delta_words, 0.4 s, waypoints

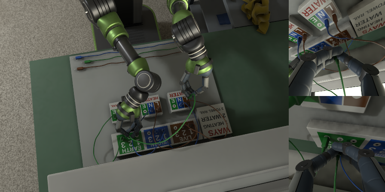R -25 918 118, -1 79 -61, 94 22 27, 0, tips 0 -5 143, 12 -1 142, -12 13 148. L 209 828 257, -7 79 -61, 90 -21 -38, 0, tips 0 8 145, 12 3 142, -12 -11 146. Base. Camera 992, 4 96 28, 100 -4 0

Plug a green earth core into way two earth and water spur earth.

R left 1 down 2 tipaway 0t500520488i500491495m500477489 L right 0t500489495i500503498m500521489 B500500500
